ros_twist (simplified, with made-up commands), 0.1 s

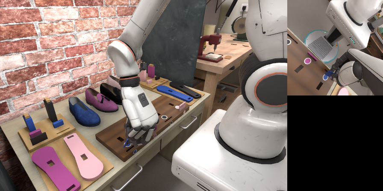R 372 144 81, 33 19 -92, -93 -7 -35, 0, tips 21 56 177, 34 75 178, 9 77 177, -15 61 79, -31 60 73. Base. Camera 28 453 495, 60 -64 -48, -73 -68 0

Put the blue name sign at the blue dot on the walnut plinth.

twist: {linear: {x: -0.013, y: -0.007, z: -0.005}, angular: {x: 0.00, y: -0.03, z: -0.12}}
gripper: {position: 0.000}
thumb: {thumb_x: 0.000, thumb_y: 0.000, thumb_z: 0.000}
index: {index_x: 0.000, index_y: 0.000, index_z: 0.000}
middle: {middle_x: 0.000, middle_y: 0.000, middle_z: 0.000}
ring: {ring_x: 0.000, ring_y: 0.000, ring_z: 0.000}
little: {little_x: 0.000, little_y: 0.000, little_z: 0.000}
cmd_vel: {linear: {x: 0.000, y: 0.000}, angular: {z: 0.00}}
